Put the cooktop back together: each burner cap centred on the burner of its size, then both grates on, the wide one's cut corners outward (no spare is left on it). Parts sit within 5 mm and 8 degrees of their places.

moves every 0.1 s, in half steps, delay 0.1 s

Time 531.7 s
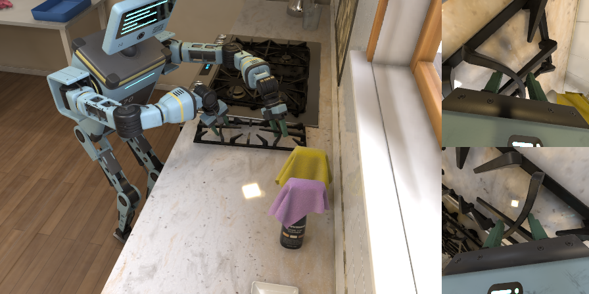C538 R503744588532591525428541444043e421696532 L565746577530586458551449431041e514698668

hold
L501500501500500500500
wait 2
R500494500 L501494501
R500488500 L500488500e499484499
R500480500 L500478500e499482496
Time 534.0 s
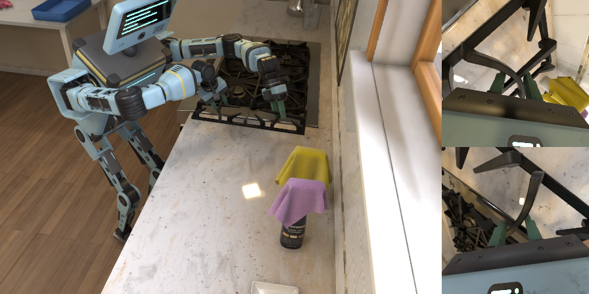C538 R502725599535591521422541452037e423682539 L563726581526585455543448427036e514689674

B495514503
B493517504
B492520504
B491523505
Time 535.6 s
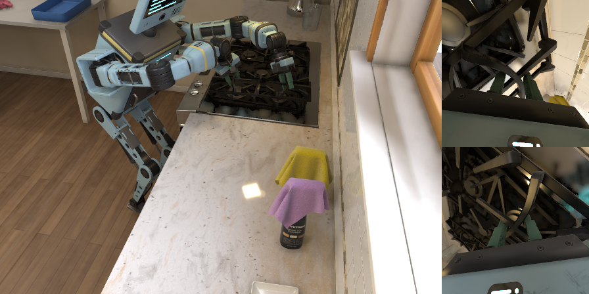C538 R518725657533591523425541447037e443682592 L579726643529585456548448430036e525689733

B485540508
B485538508
B485538508
B486537507
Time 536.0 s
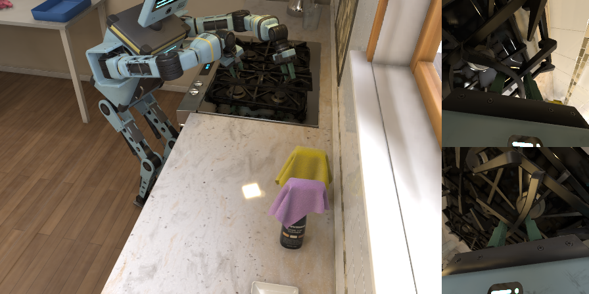C538 R523725679533591524427541446037e449682611 L584726666530585457550448431036e527689754

B486536507
B487534507
B488532507
B488530506
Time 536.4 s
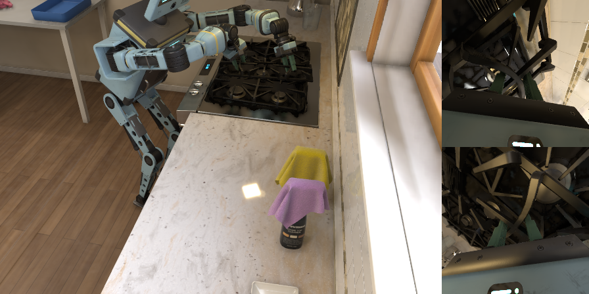C538 R526725698532591525428541444037e455682629 L588726686531585458551448432036e529689773

B489527505
B490525505
B492523505
B493520504
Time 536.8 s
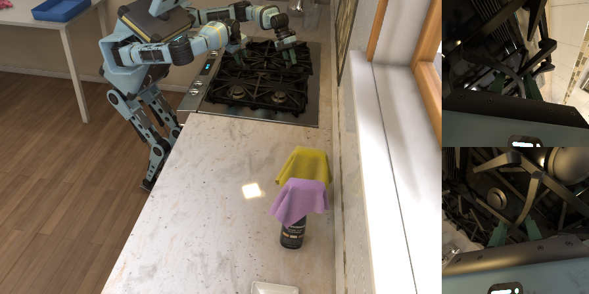C538 R529725713532591525429541443037e458682643 L591726702531585458552448433036e531689788

B494517503
B494514503
B495511502
B497507502
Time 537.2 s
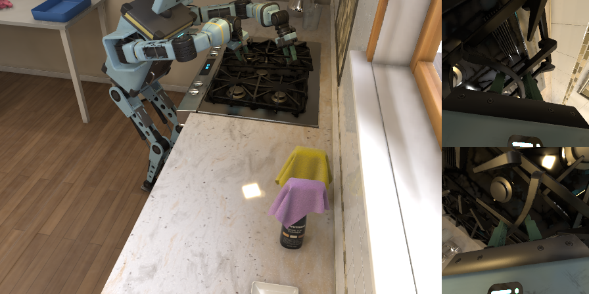C538 R531725722532591526429541442037e461682651 L593726712532585458553448433036e532689798

B499504501
hold
hold
hold
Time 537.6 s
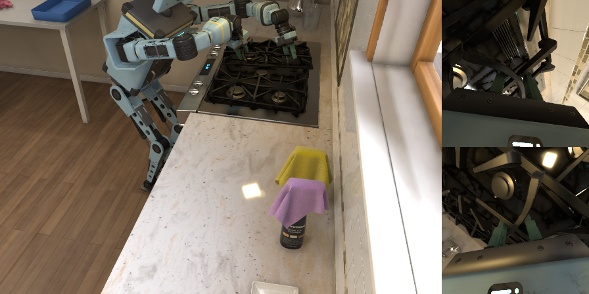C538 R531725725532591526430541442037e461682654 L593726715532585459553448434036e532689800

hold
hold
hold
hold
R494490514499504499500 L493490507500506500500
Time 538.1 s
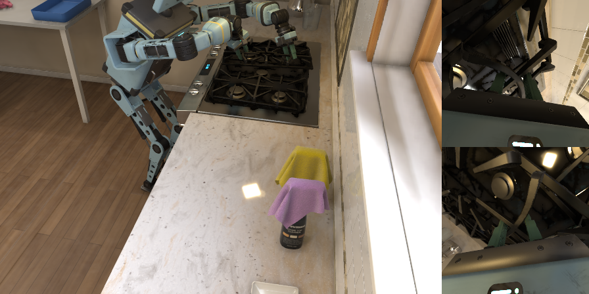C538 R531725725532591526430541442037e461682654 L593726715532585459553448434036e532689800

R493490531499508499500 L489492512503510500500
R493498546499510499500 L486500520503514500500
R493508549499510499500 L486510520503516500500
R492518534497506500500 L488518513503512500500
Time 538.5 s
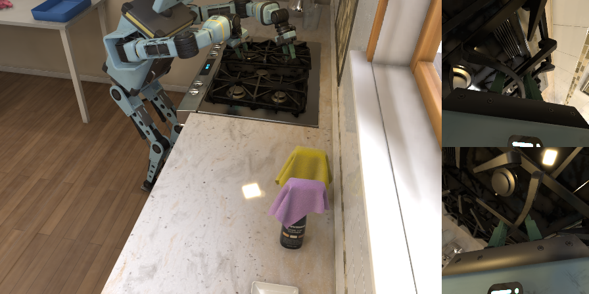C538 R530725730533591524426541447037e463681658 L592726717529585457549448430036e532690803

R495518512497500500500 L494518505
R494512500 L494512500
R494502500
hold
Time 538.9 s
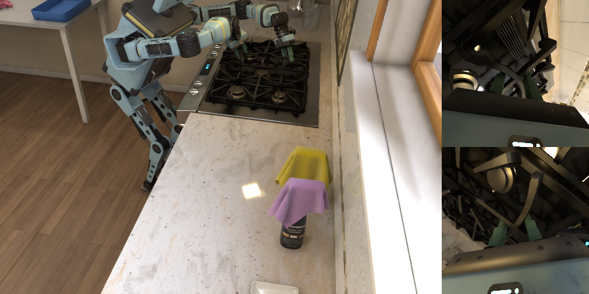C538 R530730735534591523423541450037e464682661 L591732718527586456546448428036e532693805

L496492504
hold
hold
hold
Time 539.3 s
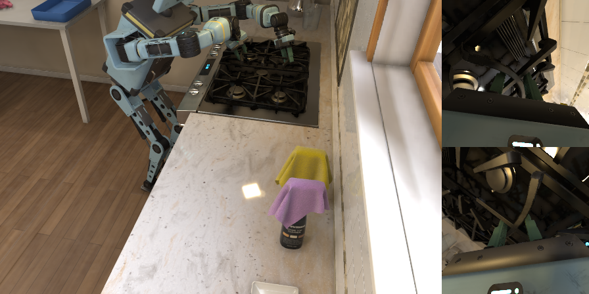C538 R530730735534591523423541450037e465683661 L591732719527586456546448428036e532693806

R493510501 L492508500501502499500
R489530502 L489526499
R489542502497498500500 L490542501501502499500
R493542501 L496542501
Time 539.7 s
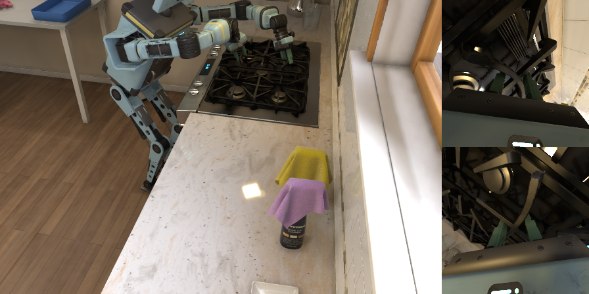C538 R529734735535591522423541451037e465684660 L590735718527585455545448428036e532695807

R496532501 L497530503e500510503
R496516501 L497516500e499504501
R494508500 L496504501e502502496
R494506500 L496506501e500500497
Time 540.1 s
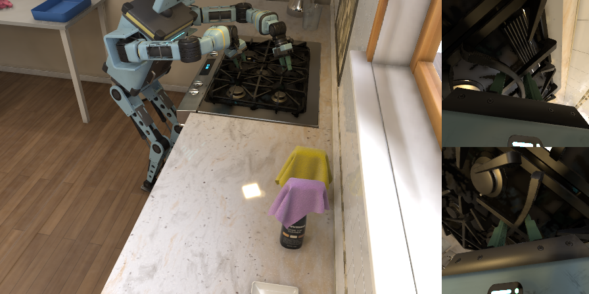C538 R529743735535591522423541451037e465688660 L590744718527585455545447428036e532698807

R494502500 Le499498501
R496498501499498499500
hold
hold
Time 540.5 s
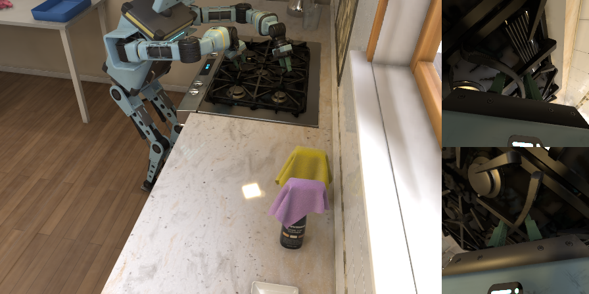C538 R529744735535591522423541451037e466689660 L589745718527585455545447428036e532699807

R497504503500500500521 L499502501501502499522
hold
hold
L499506501501500501500
R500502497 L500504500
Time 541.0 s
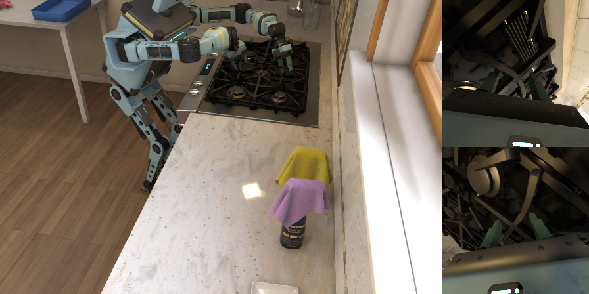C538 R529744736535591522423541451058e466689660 L589745718528585455544447427058e532699807

hold
hold
hold
R495488497 L495488507
